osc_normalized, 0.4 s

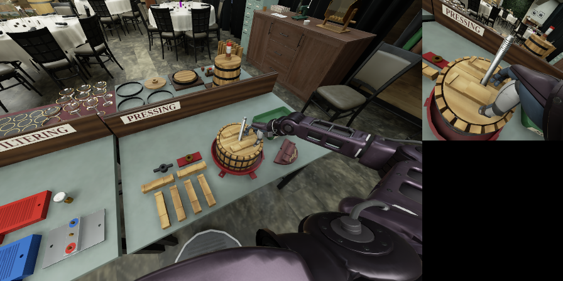R 470 -294 947, -3 27 -96, 99 16 1, 56, tips 12 5 104, 20 74 105, 5 74 105, -8 34 56, -18 33 50. Base. Head -14 52. Camera 124 -22 1447, 60 -15 -78, -25 -97 0

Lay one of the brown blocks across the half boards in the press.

[-0.233, 0.189, 0.150, -0.099, -0.127, 0.282, -0.39, 0.000, 0.000, 0.000, 0.000, 0.000, 0.000, 0.000, 0.000, 0.000, 0.000, 0.000, 0.000, 0.000, 0.000, 0.000, 0.000, 0.000, 0.000, 0.000, 0.000]
